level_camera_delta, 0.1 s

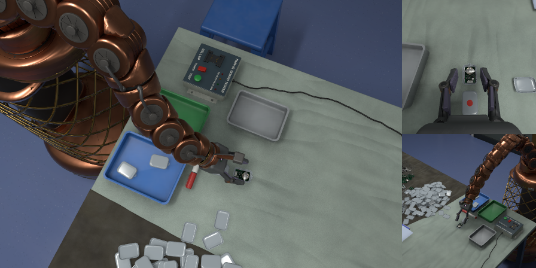R 104 863 175, 69 71 -16, -23 0 -97, 48. Camera 910, -1 95 31, 100 1 0

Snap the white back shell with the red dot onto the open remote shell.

R515505496500500500500
